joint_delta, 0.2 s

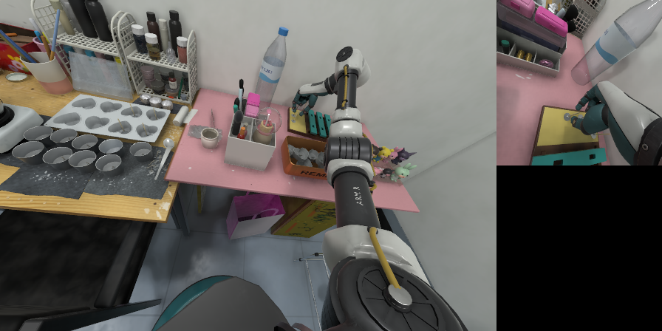R joints 80 58 49 61 -98 -52, 545 -652 68, 0 0 -100, 92 38 0, 6, tips 15 32 124, 15 61 125, 7 44 74, -9 40 66, -21 39 59. Torso joints 91. Base. Head -38 36. Camera 230 -59 429, 39 -49 -78, -57 -79 21

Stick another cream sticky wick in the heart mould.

R496502504504500503501t500500500i500500500m500500500r500500499l500500500 B500500500
